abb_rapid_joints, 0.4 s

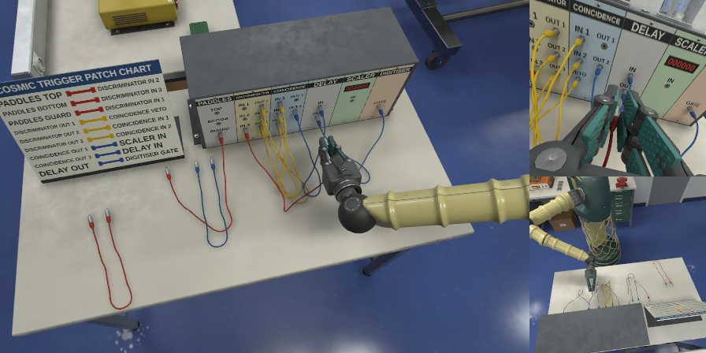R joints 122 61 33 112 14 66 116, 832 -534 159, 80 -50 -34, -53 -85 0, 10. Torso joints 679. Camera 594 -69 989, 31 -31 -90, -67 -74 2
MoveAbsJ [121.9,60.8,33.3,111.6,14.5,66.4,116.2], vmax, fine, tool0;
g_MoveTo 10.5;
Set_torso [679.4];

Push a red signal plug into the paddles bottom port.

MoveAbsJ [119.4,50.8,37.5,110.9,20.7,71.5,118.8], vmax, fine, tool0;
g_MoveTo 0.1;
